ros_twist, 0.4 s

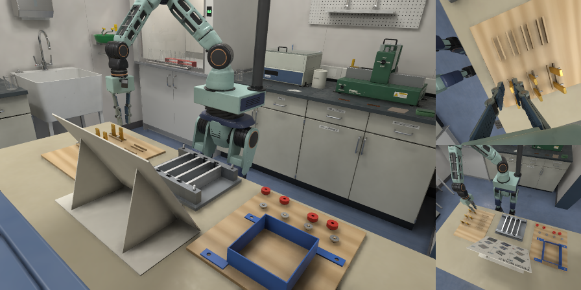R 438 -186 114, 0 0 -100, 99 -10 0, 24. Base. Camera 1093 862 521, -71 -58 -40, -64 77 3

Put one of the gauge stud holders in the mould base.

twist: {linear: {x: -0.004, y: -0.065, z: -0.024}, angular: {x: 0.02, y: 0.01, z: 0.20}}
gripper: {position: 0.024}
cmd_vel: {linear: {x: 0.000, y: 0.000}, angular: {z: 0.000}}
